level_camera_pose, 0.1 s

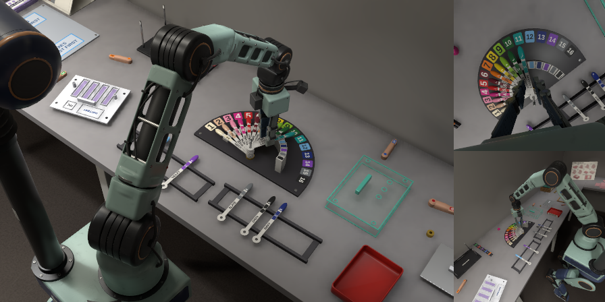R 114 1161 1056, 0 100 0, 41 0 -91, 23. Base. Camera 1238, 0 76 65, 100 0 0
R528790514500600500541500409023 B500500500

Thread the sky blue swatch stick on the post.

R524782514500600500543500410023
